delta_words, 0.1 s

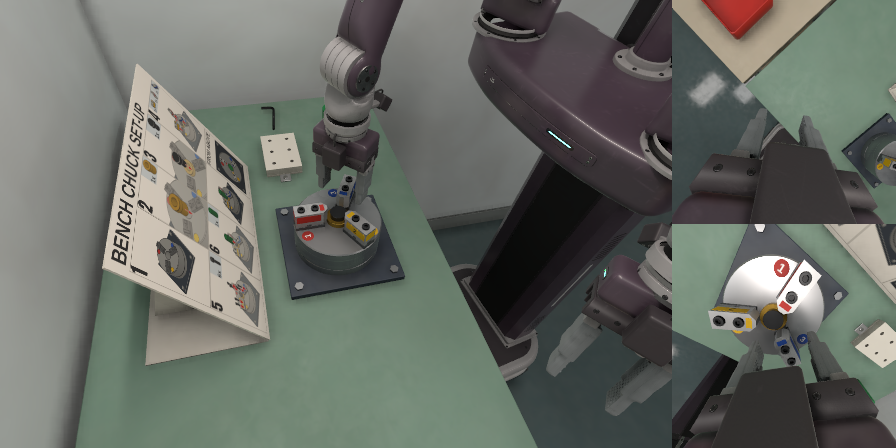R 30 498 494, 0 100 0, -86 0 51, 64. L 266 395 132, -22 94 -27, -78 0 63, 48. Base. Camera 624, 3 77 63, 100 -4 0

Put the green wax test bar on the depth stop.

R right 0 open 1 L right 0
